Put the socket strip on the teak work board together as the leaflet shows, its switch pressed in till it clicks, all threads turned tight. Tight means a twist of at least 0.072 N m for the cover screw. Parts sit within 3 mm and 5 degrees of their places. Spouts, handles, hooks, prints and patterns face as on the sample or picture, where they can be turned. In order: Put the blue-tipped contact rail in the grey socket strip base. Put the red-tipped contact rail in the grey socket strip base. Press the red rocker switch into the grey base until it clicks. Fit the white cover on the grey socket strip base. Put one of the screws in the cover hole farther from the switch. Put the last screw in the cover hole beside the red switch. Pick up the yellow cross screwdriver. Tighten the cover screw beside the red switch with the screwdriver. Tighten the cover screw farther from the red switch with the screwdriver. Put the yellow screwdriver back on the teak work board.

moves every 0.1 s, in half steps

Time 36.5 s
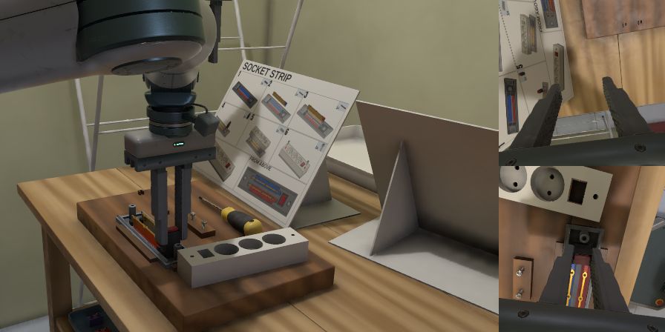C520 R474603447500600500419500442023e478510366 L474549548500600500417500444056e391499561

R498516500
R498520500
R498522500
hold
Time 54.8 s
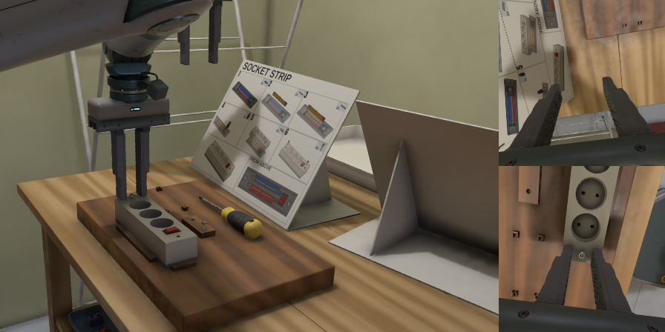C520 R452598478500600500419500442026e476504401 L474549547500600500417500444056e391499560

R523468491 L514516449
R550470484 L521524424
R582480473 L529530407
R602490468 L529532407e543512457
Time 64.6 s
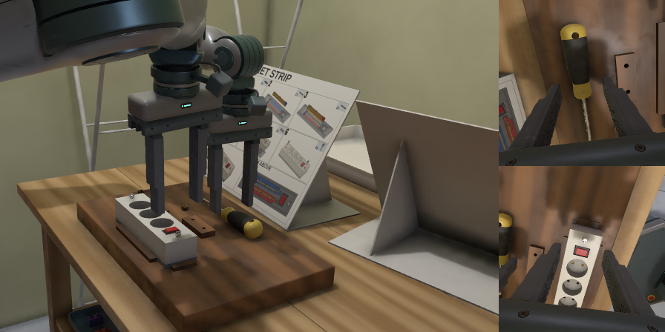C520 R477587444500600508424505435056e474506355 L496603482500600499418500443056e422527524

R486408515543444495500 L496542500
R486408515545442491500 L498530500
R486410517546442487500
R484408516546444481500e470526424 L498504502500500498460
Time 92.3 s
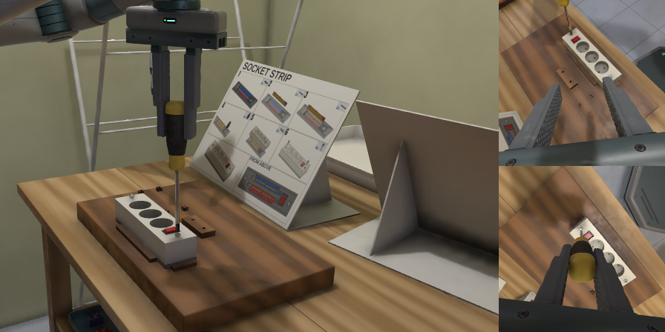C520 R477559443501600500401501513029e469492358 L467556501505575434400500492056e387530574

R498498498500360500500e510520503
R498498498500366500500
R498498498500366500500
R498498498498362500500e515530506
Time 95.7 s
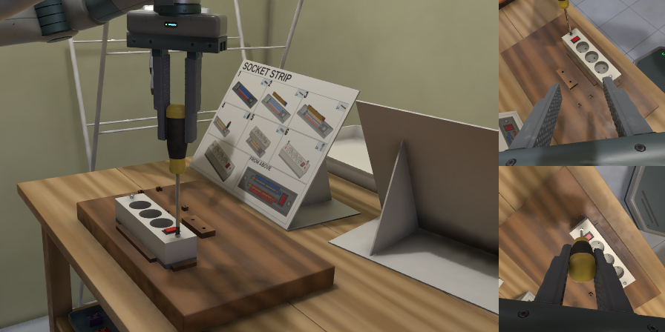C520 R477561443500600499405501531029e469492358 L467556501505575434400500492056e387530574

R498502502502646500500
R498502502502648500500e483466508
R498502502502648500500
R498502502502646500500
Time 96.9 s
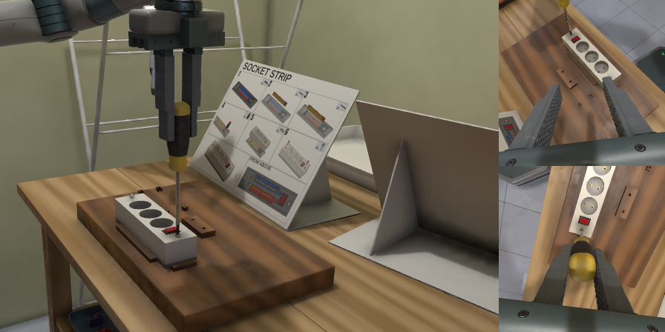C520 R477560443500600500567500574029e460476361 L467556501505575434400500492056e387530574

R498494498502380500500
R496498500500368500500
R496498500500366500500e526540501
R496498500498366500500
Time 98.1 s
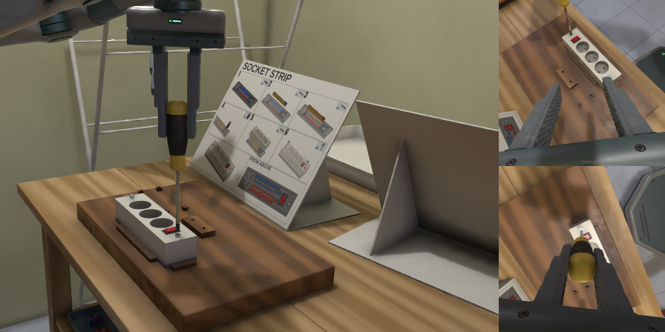C520 R477559443500600500401500489029e471495358 L467556501505575434400500492056e387530574

R496498498500368500500e509520505
R498498500500370500500
R498498500498402500500
R498498500498446500500
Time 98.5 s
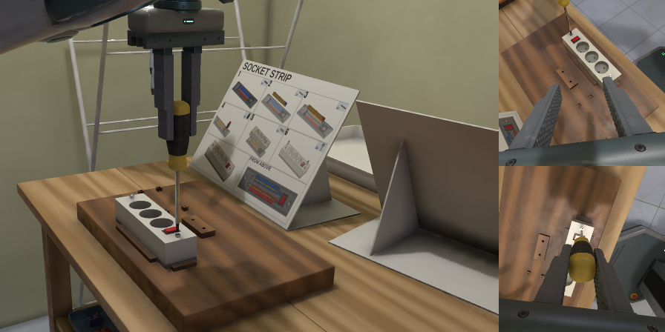C520 R477559442500600500428500431029e472499358 L467556501505575434400500492056e387530574

hold
hold
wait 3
R498498500502500500500
R500500500
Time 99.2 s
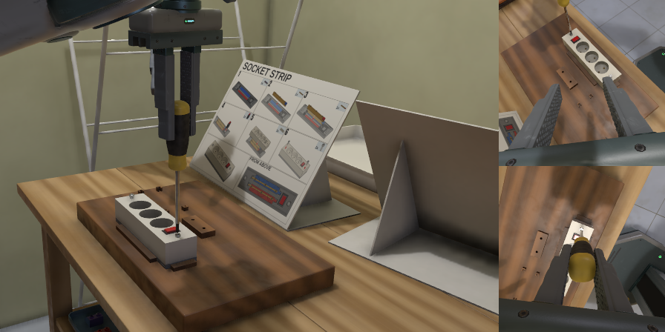C520 R477559442500600499434500425029e473499358 L467556501505575434400500492056e387530574

R500506498
R498510498500506500500
R498508500500540500500
R496504502500580500500e496486504
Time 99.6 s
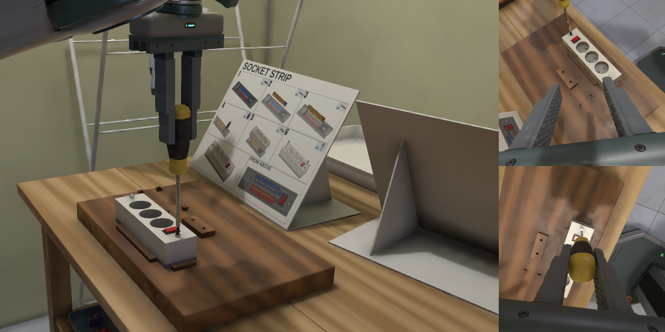C520 R477561442500600500429500429029e473500358 L467556501505575434400500492056e387530574

R496502502500610500500
R496502502500622500500e490472503
R498502500502624500500
R498502500502624500500
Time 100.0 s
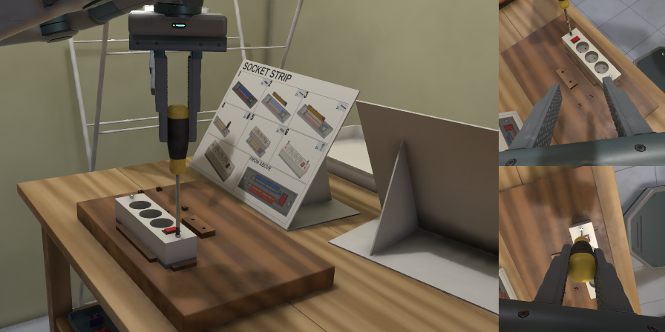C520 R477561442500600500400500490029e471495358 L467556501505575434400500492056e387530574

R498502500502624500500e487474505
R498502502500624498500
R498502502500624498500
R498502500500624498500
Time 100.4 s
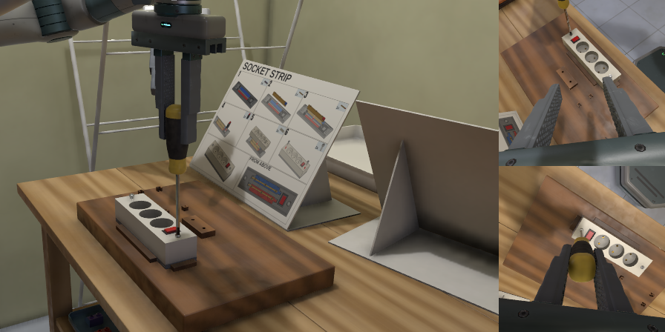C520 R477561443500600500420500560029e468490358 L467556501505575434400500492056e387530574

R498502500500624500500e487470509
R498502500500620500500
R498502500500604500500
R498502500500584500500
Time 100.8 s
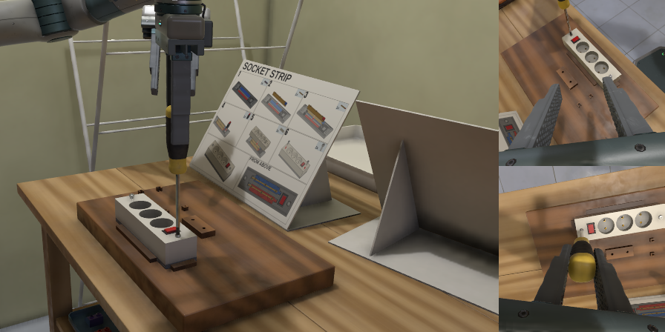C520 R477561443500600500478500597029e466485359 L467556501505575434400500492056e387530574

R498502500500552500500
R498502500500526500500
hold
hold
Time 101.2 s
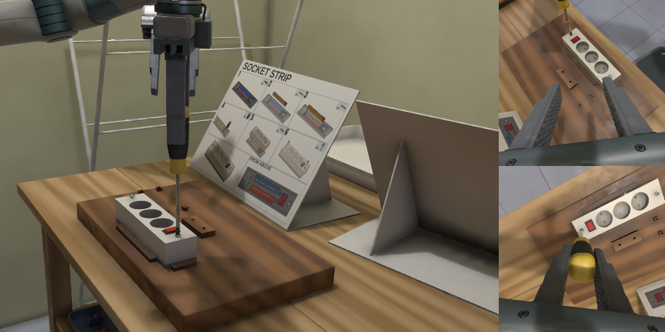C520 R477561443500600500500500600029e465484359 L467556501505575434400500492056e387530574

hold
R498500498500498500500
R498496498500494500500
R498490500
R498482500500494500500
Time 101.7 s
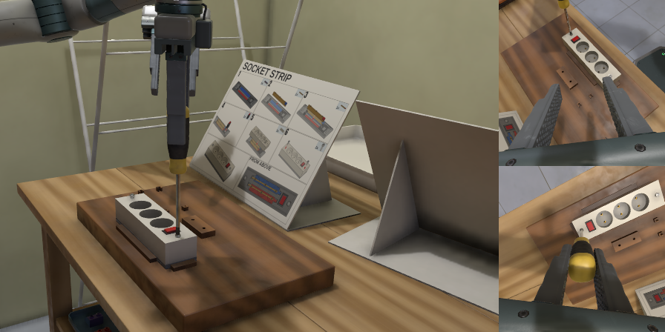C520 R477561443500600500498500600029e465484359 L467556501505575434400500492056e387530574

R496472502
R494464503500490498500e491484507
R489462511500462498500e496488516
R481464522500430500500e503498525
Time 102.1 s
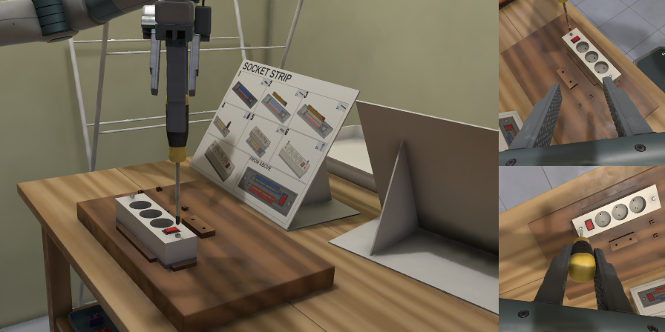C520 R477556443500600500490500599029e464482359 L467556501505575434400500492056e387530574

R474474533498398500500e516512534
R469486541498378500500e521520541
R467494544500368500500e525526543
R465498544500364502500e525528545
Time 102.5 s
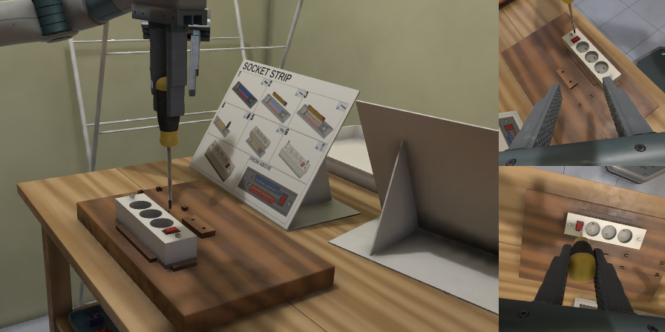C520 R472552450501600499430501571029e466484365 L467556501505575434400500492056e387530574

R465498544500364502500e525530545
R467496544500364500500e525530547
R467496544500364500500e523530549
R467496544500362500500e520530551
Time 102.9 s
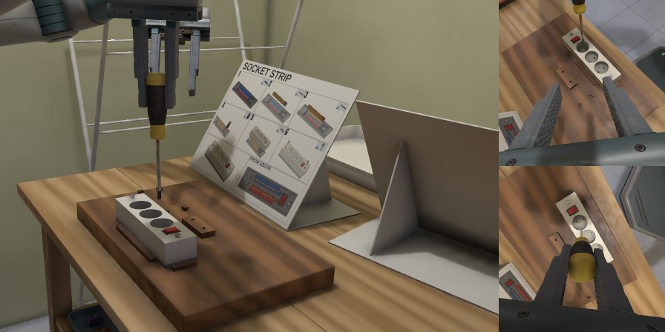C520 R467552458501600500400501497029e470488373 L467556501505575434400500492056e387530574

R465498544500362502500e520532553
R465498544500364502500e518532554
R465496542500364502500e518532556
R467496542500364500500e516532556
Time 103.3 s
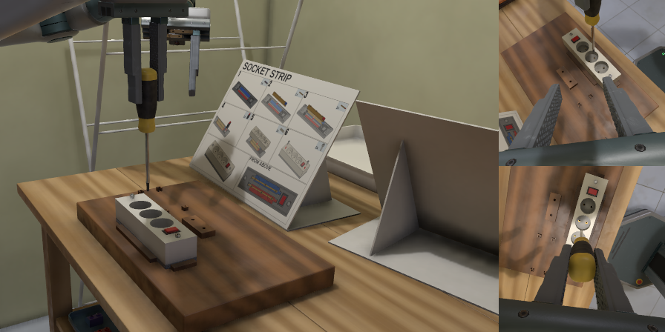C520 R461552465500600500435500424029e473493382 L467556501505575434400500492056e387530574

R467496542500362500500e513534558
R467498544500364500500e511534562
R465498544500364500500e509534561
R467496541500370500500e507532559
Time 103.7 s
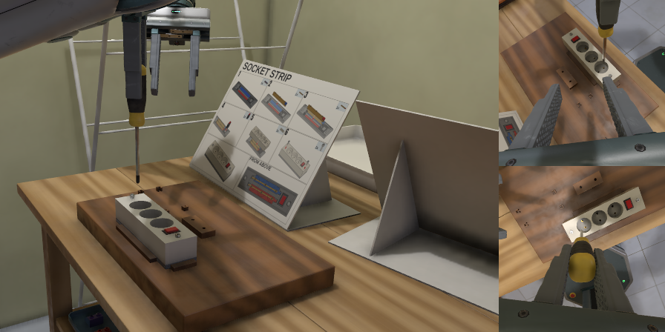C520 R456552472500600500501500400029e475498392 L467556501505575434400500492056e387530574

R472498533500394500500e504526551
R479498522500422500500
R488498513500456500500
hold
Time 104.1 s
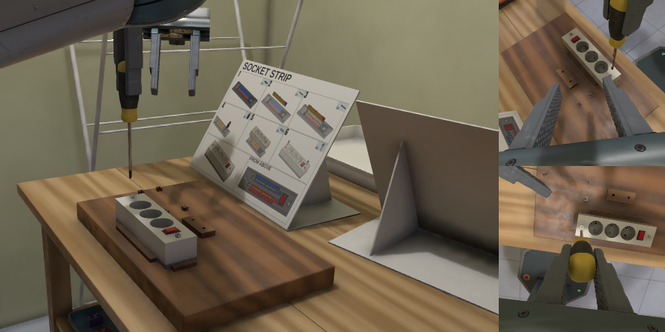C520 R452552478500600500560500420029e476502399 L467556501505575434400500492056e387530574

hold
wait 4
R498498496
hold
R498498496
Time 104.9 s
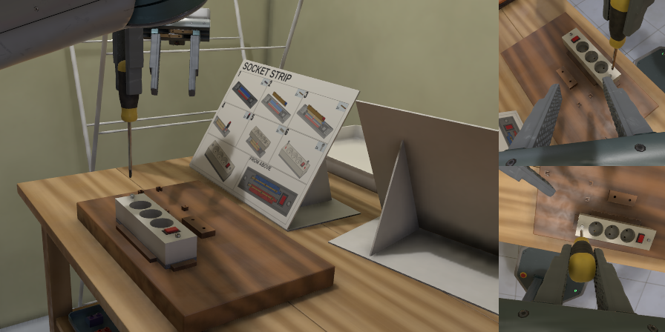C520 R452552478500600500562500422029e476502399 L467556501505575434400500492056e387530574

hold
hold
R498516498
R500534498
R500542498
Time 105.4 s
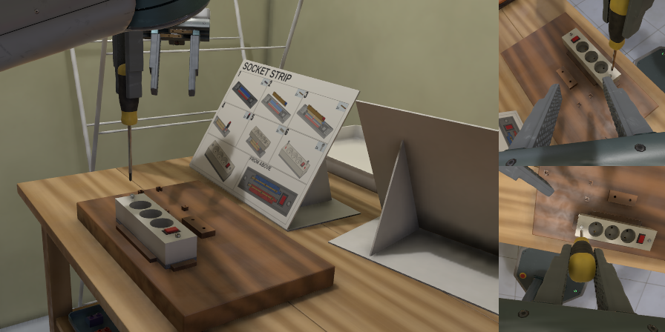C520 R452554478500600500562500422029e476503399 L467556501505575434400500492056e387530574

R500536498
R498526498
R498520498502508500500
R498512498500546500500
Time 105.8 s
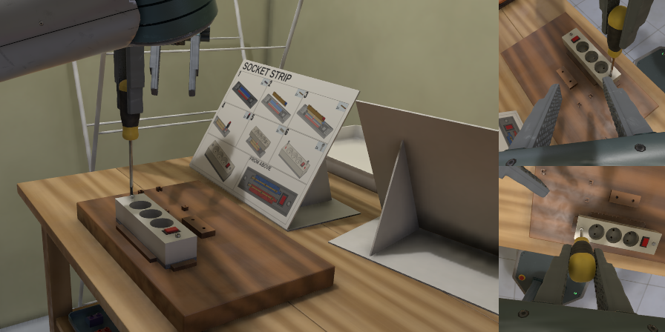C520 R452560478500600500561500421029e477507398 L467556501505575434400500492056e387530574

R498506498500592500500e494480495
R498506498500626500500
R498504498500640500500
R498504498500644500500e487464494
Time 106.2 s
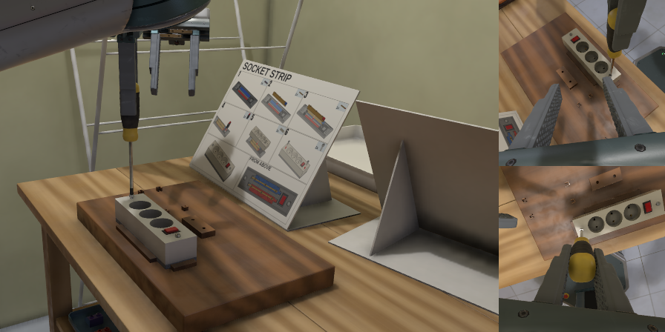C520 R452560478500600500502500400029e476502397 L467556501505575434400500492056e387530574

R498504500500644500500
R498504500500644500500
R498504500500644500500e482460498
R498504500500644498500
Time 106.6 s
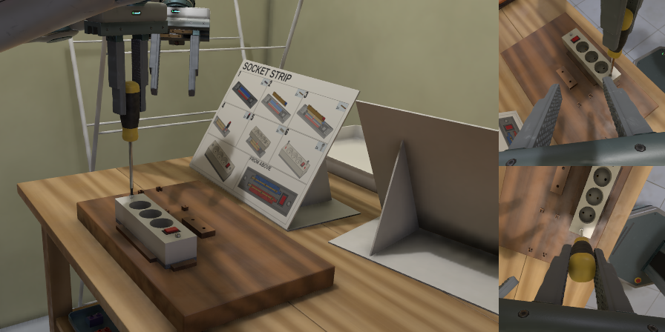C520 R452560478500600500426500433029e473495396 L467556501505575434400500492056e387530574

R498504500500644498500
R498504500500642498500e478456499
R498504498500642498500
R500504498500644498500
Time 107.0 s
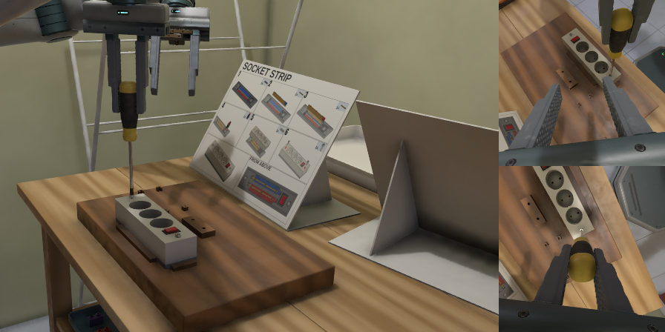C520 R452560478500600500401500512029e469487396 L467556501505575434400500492056e387530574

R500504498500644498500e471454503
R500504498500644498500
R500504498500644498500
R500504498500644498500e465450510
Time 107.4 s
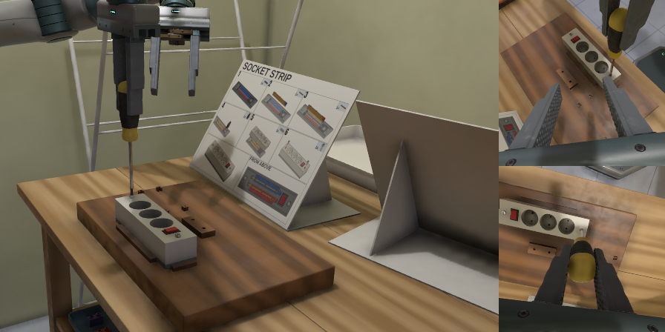C520 R452560478500600500445500583029e464479395 L467556501505575434400500492056e387531574

R500504498500644500500
R500504498498642500500
R498502498498634500500e454448519
R498496498498596498500
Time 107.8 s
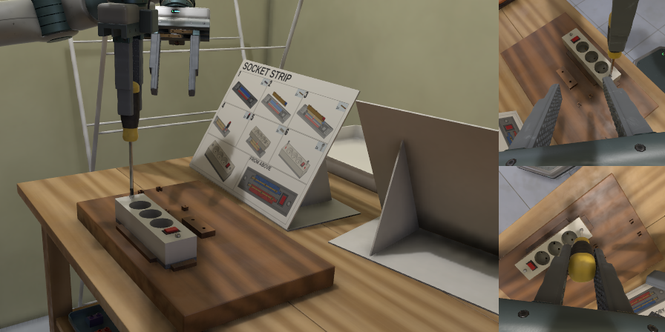C520 R452560478499600500526500597029e457469396 L467556501505575434400500492056e387530574

R498490498498542498500
R498490498498468498500
R498490498500408500500
R498496498500370500500
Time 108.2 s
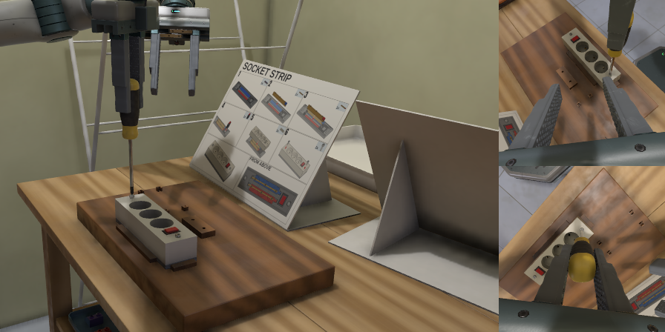C520 R452559478500600499524501597029e456468397 L467556501505575434400500492056e387530574

R498498498500358502500
R498498498500356500500
R498498498500354500500e540556499
R496498498500354500500
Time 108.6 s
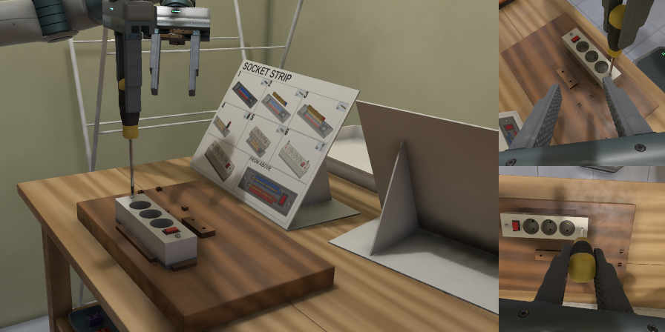C520 R452559478501600500441501581029e464479395 L467556501505575434400500492056e387530574

R496498498500354500500
R498498498500354502500e532556504
R498500498500354502500
R498500498500354500500
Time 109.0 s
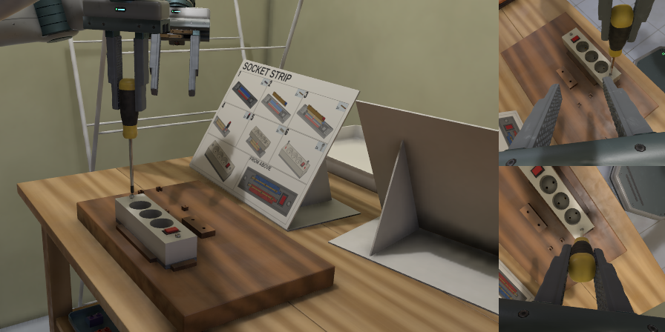C520 R452559478500600500400500506029e469487395 L467556501505575434400500492056e387530574

R498498498500354500500e525550507
R498498498500354500500
R498498498498354500500
R498500498500354500500e517544510
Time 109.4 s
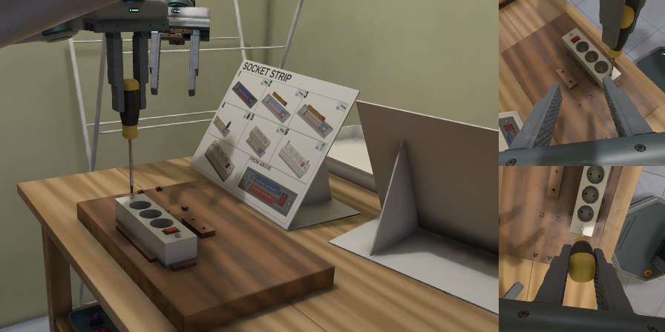C520 R452559478500600500432500427029e474496396 L467556501505575434400500492056e387530574

R498498498500354500500
R498498498500356500500
R498498498500354500500
R500498498498354500500e512542516
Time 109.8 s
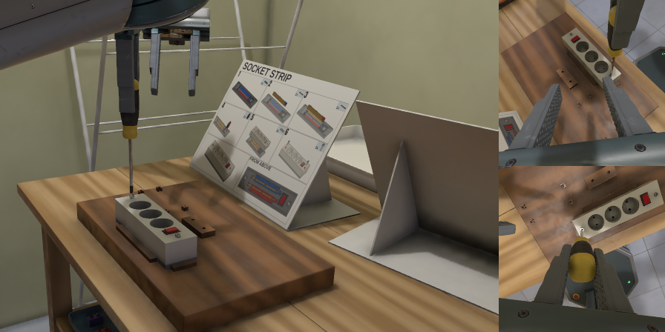C520 R452559478500600500513500401029e476503397 L467556501505575434400500492056e387530574

R500498500498354500500
R500498500500354500500
R498500500500362500500e509536513
R498498498500402500500
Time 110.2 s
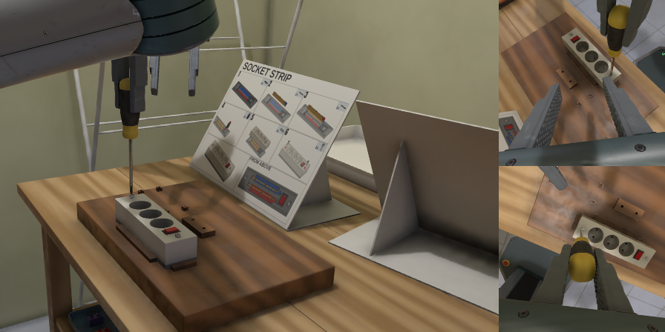C520 R452559478499600500584500446029e478510400 L467556501505575434400500492056e387530574

hold
hold
hold
hold
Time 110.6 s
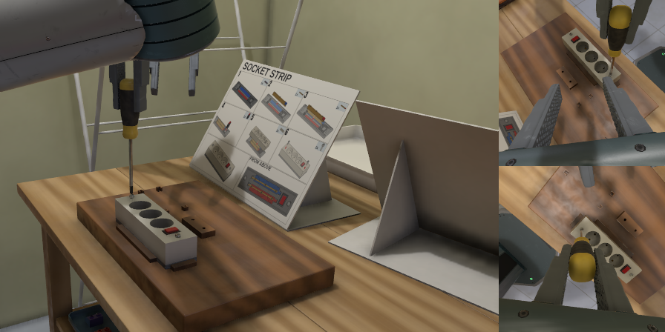C520 R452559478500600500594500466029e478511400 L467556501505575434400500492056e387530574

R498506500
R498510500502508500500e499492494
R496510498502548498500e493470487
R496504498500594500500e490456485
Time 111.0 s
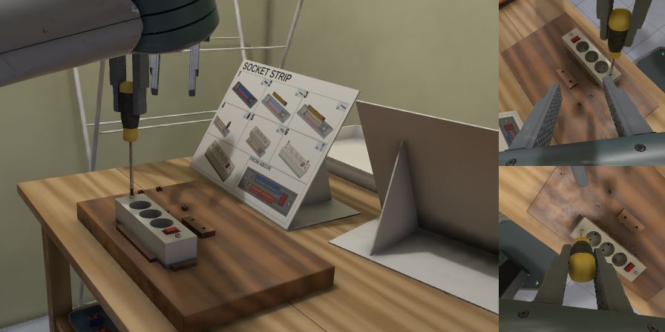C520 R452560478500600500588500452029e478509399 L467556501505575434400500492056e387530574

R496502498500630500500
R498504498500644500500
R498504498500646500500e487464492
R498504498500646500500
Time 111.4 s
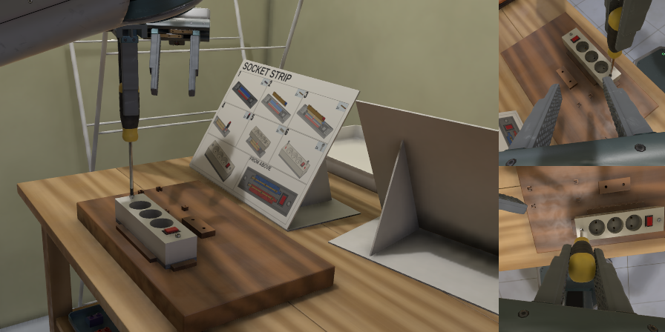C520 R452560478501600500523500403029e476501397 L467556501505575434400500492056e387530574

R498502498500646500500
R498502498500646500500
R498504498500640500500
R498504498500632500500
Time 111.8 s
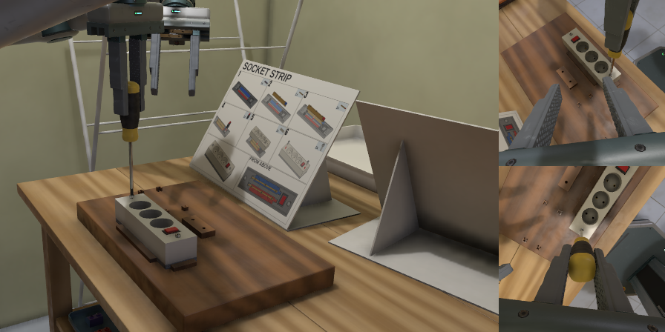C520 R452560478500600500441500419029e473495396 L467556501505575434400500492056e387531574

R498504498500630500500
R498502500500636500500
R498504500500642500500
R498504500500646500500e476456501
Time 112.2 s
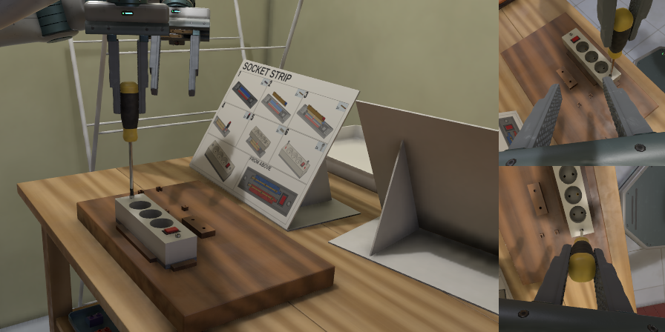C520 R452560478500600499403500477029e470489396 L467556501505575434400500492056e387531574

R498504498500648498500
R498504498500648498500
R498504498500648498500e469452505
R500504498500646500500
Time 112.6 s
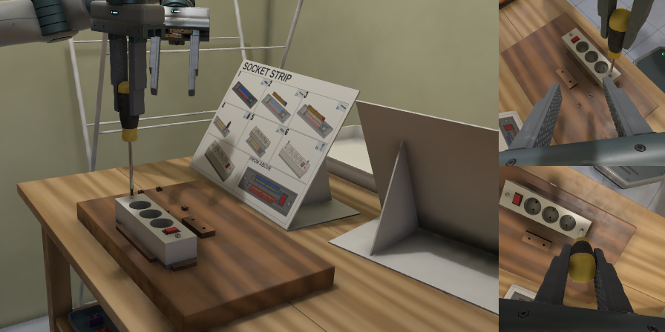C520 R452560478500600500428500569029e465480395 L467556501505575434400500492056e387530574

R500504498500646500500e463448510
R498504498500646500500
R498504498498648500500
R498504498498648500500
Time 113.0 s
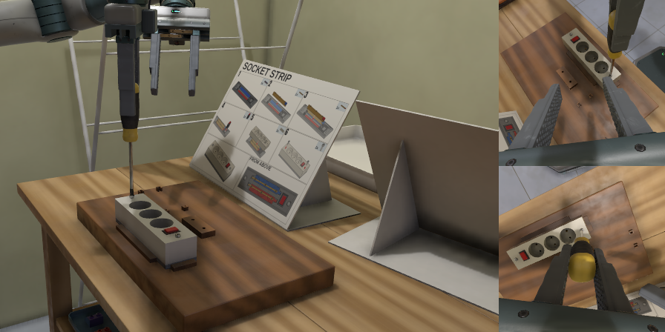C520 R452560478499600500507500600029e458470396 L467556501505575434400500492056e387530574

R498498498498618500500
R498492498500568500500
R498490498500496500500
R498490498500428500500e522524499
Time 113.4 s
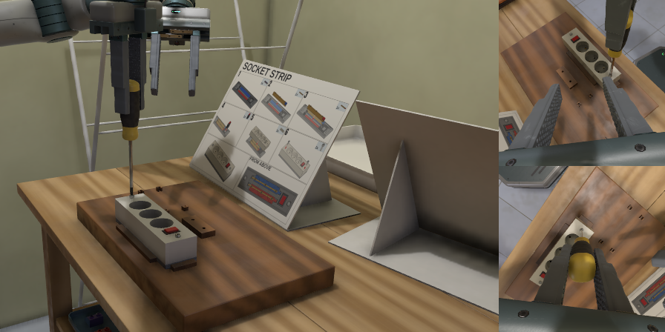C520 R452559478500600500538500592029e453465397 L467556501505575434400500492056e387530574

R498494498500382500500
R498496498500362500500
R498498498500356500500
R498498500500354500500
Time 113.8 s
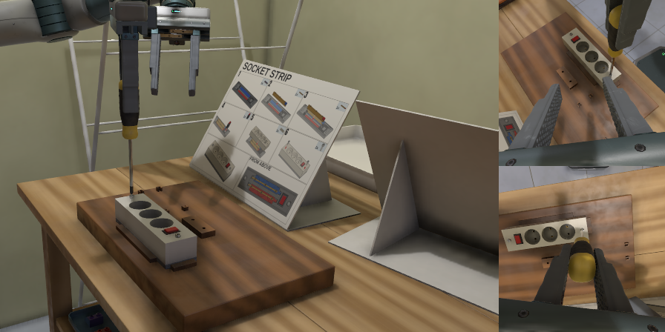C520 R452559478500600499459501591029e460473396 L467556501505575434400500492056e387530574

R498498500500354500500e540558499
R498498498500354500500
R498498498500354500500
R496498498500354500500e534554502
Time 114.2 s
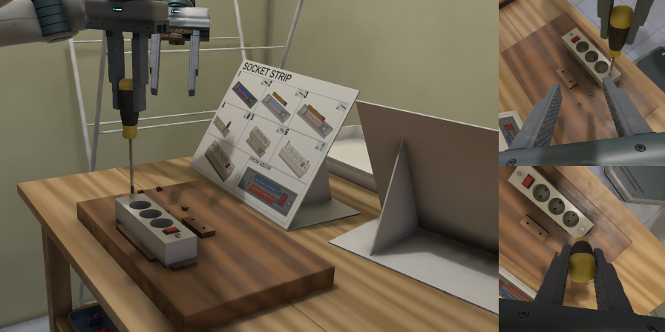C520 R452559478500600499403501526029e467483395 L467556501505575434400500492056e387530574

R498500498500354502500
R498500498500354502500e528550505
R498500498500360500500
R498498498500368500500e517538506
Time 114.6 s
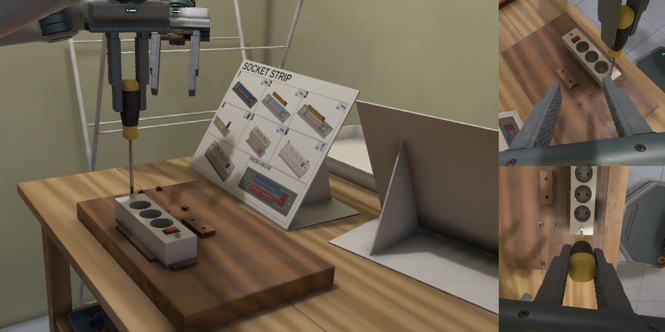C520 R452559478500600500418500443029e471491396 L467556501505575434400500492056e387530574

R498498498500372500500e511528505
R498498498500368500500
R498498498500362500500
R498498498500356500500e517544510
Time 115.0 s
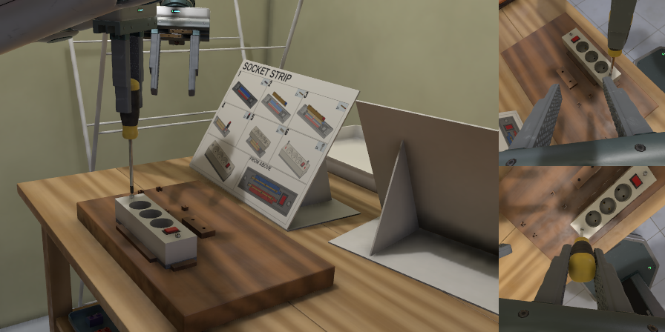C520 R452559478500600500484500401029e474497396 L467556501505575434400500492056e387530574

R498498498498354500500
R498498500500354500500
R498498500500354500500e515542512
R498498498500354500500
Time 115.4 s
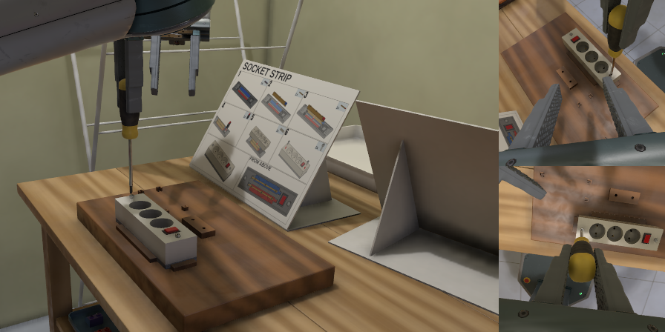C520 R452559478500600500566500425029e476504398 L467556501505575434400500492056e387530574

R500498498500368500500
R498500498500412500500
hold
R498498500500488498500
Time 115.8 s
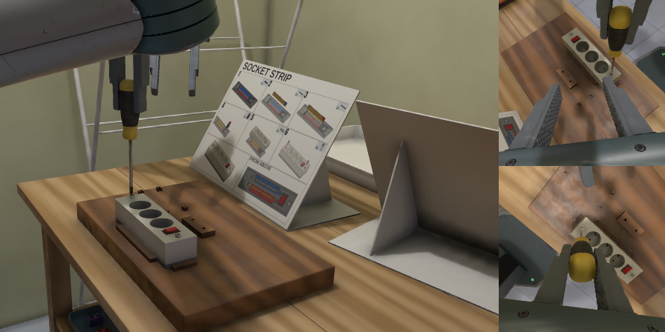C520 R452559478499600500594501465029e478509399 L467556501505575434400500492056e387530574

hold
hold
hold
R500498500
R500504500
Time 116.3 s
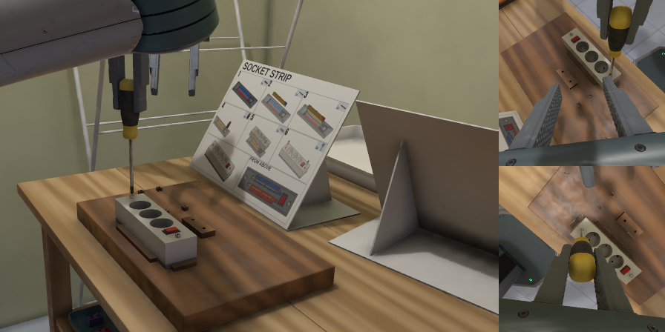C520 R452559478500600500594500466029e478509399 L467556501505575434400500492056e387530574

R498510500500508500500e498494498
R498510498500548500500e489462491
R498504498500596500500e483446486
R498502498500630500500
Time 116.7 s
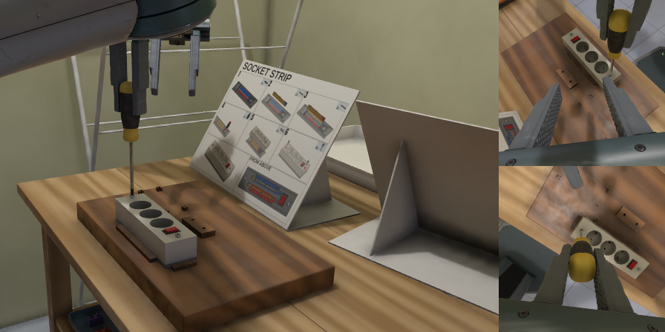C520 R452560478500600500583500444029e476504398 L467556501505575434400500492056e387530574

R498502498500642500500
R498502498500638500500e487464494
R498502498500630500500
R498502498500630500500e490476497
